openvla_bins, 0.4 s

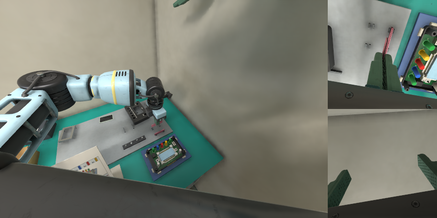R 26 -391 323, -45 -36 82, 30 80 52, 110. L -36 67 569, 0 69 72, 50 62 -60, 3. Base. Camera 1418, 0 -70 -71

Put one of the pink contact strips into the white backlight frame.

128 128 128 128 128 128 255 150 173 83 127 128 128 0 128 128 128
